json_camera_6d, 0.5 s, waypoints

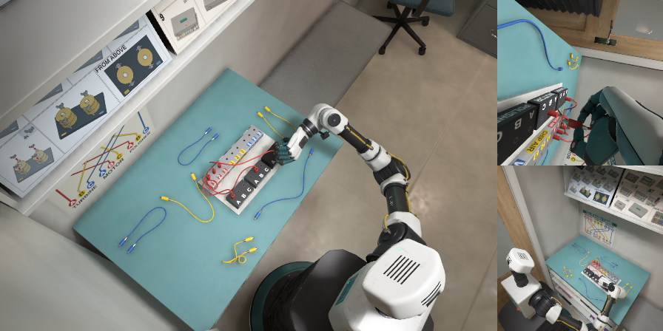R 87 -40 1282, -88 18 45, -5 89 -46, 2, tips 17 33 107, 19 55 109, 7 45 63, -10 43 57, -22 42 51. Base. Camera 1272, 5 -41 -91
{"arm": {"position": [0.087, -0.040, 1.282], "rotation": [0.476, 0.426, 0.769, -0.054, 0.888, -0.458], "gripper": 0.002, "thumb": [0.017, 0.033, 0.107], "index": [0.019, 0.055, 0.109], "middle": [0.007, 0.045, 0.063], "ring": [-0.010, 0.043, 0.057], "little": [-0.022, 0.042, 0.051]}, "base": [0.000, 0.000, 0.000]}

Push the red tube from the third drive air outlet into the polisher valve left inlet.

{"arm": {"position": [0.090, -0.039, 1.295], "rotation": [0.468, 0.440, 0.767, -0.055, 0.880, -0.471], "gripper": 0.000, "thumb": [0.017, 0.036, 0.105], "index": [0.020, 0.048, 0.105], "middle": [0.007, 0.044, 0.066], "ring": [-0.010, 0.042, 0.058], "little": [-0.021, 0.041, 0.053]}, "base": [0.000, 0.000, 0.000]}
